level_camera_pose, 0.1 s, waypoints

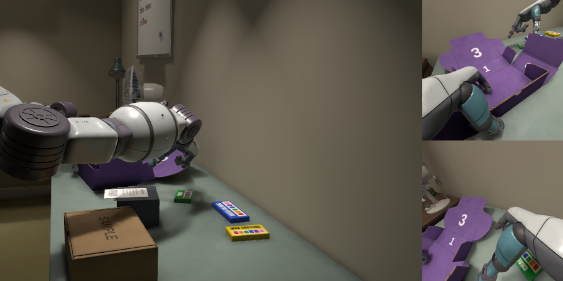R -124 316 1273, -56 72 41, 71 16 68, 83, tips 21 -14 152, 21 125 154, 8 55 93. L -438 389 1428, 3 91 -40, -96 -9 -28, 52, tips 22 -8 153, 22 -106 154, 8 -54 91. Base. Camera 416, 1 18 98, 100 -4 0
R469579568444572541571516568083t500500500i500500500m500500500 L390597607503591460404491472052t500500500i500500500m500500500 B500500500

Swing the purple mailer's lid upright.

R473581570439567542569519570083t500501501i500503499 L390601606498591458405485473050t500499500i499501500
